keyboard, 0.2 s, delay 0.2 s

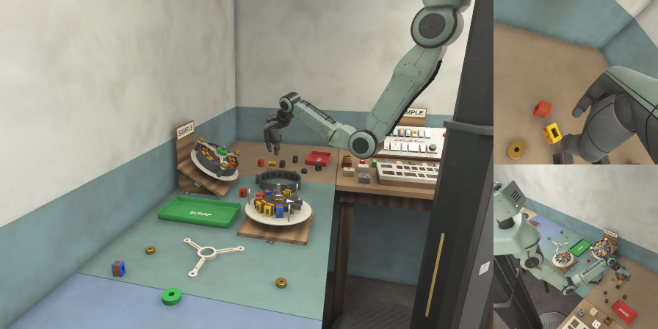R 117 434 1489, 6 100 3, -43 -1 90, 20, tips 19 29 149, 20 84 151, 8 53 89, -13 49 79. Base. Camera 512, 0 32 95, 100 0 0

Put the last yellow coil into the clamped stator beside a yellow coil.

> f1 i1 q8 l2 z3
